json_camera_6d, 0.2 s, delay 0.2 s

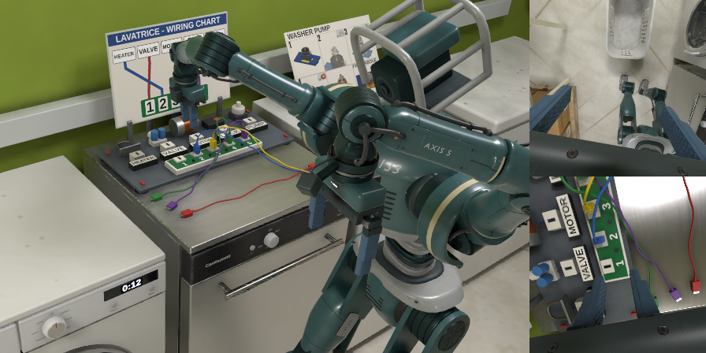R -210 -157 1933, 1 80 60, 63 46 -63, 30. L 108 96 1009, -8 85 53, -49 -49 72, 110. Base. Camera 1081, 8 -85 -53
{"right": {"position": [-0.210, -0.157, 1.933], "rotation": [0.779, -0.384, 0.497, 0.628, 0.462, -0.627], "gripper": 0.030}, "left": {"position": [0.108, 0.096, 1.009], "rotation": [-0.867, 0.205, -0.455, -0.493, -0.491, 0.718], "gripper": 0.110}, "base": [0.000, 0.000, 0.000]}

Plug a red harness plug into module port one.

{"right": {"position": [-0.186, -0.128, 1.869], "rotation": [0.748, -0.127, 0.651, 0.625, 0.464, -0.628], "gripper": 0.030}, "left": {"position": [0.108, 0.096, 1.009], "rotation": [-0.867, 0.204, -0.455, -0.493, -0.491, 0.718], "gripper": 0.110}, "base": [0.000, 0.000, 0.000]}
